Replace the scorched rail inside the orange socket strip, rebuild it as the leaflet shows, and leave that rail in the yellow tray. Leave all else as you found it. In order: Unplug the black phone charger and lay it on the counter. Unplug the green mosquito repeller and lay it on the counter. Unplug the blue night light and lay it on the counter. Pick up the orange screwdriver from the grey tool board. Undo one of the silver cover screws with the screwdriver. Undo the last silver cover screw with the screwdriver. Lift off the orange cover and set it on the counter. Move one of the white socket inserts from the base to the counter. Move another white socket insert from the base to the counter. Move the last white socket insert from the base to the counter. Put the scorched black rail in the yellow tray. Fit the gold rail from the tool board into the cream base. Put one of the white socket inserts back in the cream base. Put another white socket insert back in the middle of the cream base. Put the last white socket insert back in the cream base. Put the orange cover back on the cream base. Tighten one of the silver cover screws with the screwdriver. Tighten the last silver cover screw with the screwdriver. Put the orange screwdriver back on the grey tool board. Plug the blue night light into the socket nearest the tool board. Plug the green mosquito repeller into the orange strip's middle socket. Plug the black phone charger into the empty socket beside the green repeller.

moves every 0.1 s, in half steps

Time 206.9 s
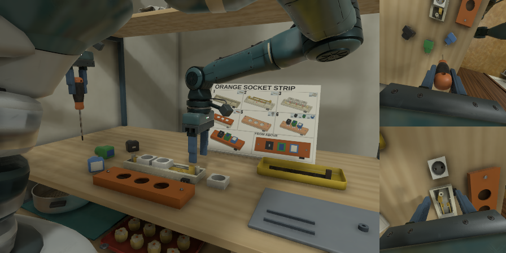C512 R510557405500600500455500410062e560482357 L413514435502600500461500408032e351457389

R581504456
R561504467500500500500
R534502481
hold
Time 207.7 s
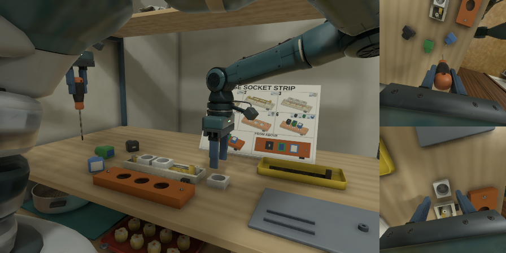C512 R520558399500600500455500410062e569481347 L413514435502600500461500408032e351457389

R500532500e493508506
R500542500500498500500
R502542501
R501544498
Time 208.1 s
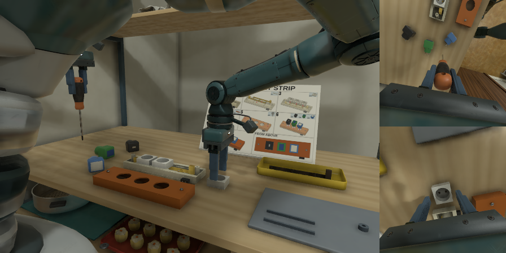C512 R521567399500600500456500410062e568484348 L413514435502600500461500408032e351457389

R500538500
R500524500
hold
hold
R498500499500500500460
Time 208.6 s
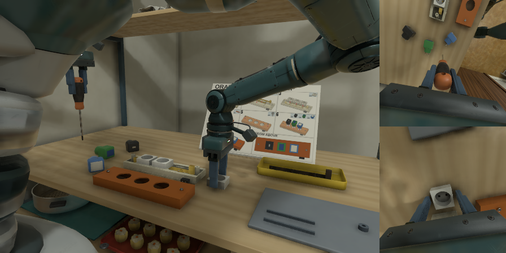C512 R521571399500600500456500410062e567486348 L413514435502600500461500408032e351457389

R500500500500500500460
R500500500500500500460
R500498500500500500460
R500500500500500500460
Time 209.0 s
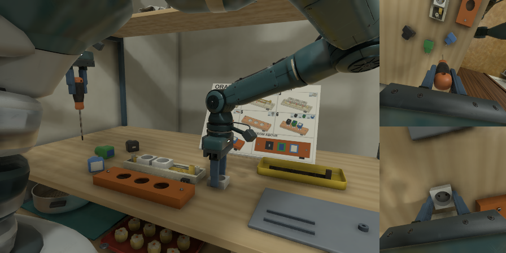C512 R520571399500600500456500410045e567486348 L413514435502600500461500408032e351457389

R500500500500500500490
R500496500500500500490
R500480500500500500490
R500462500
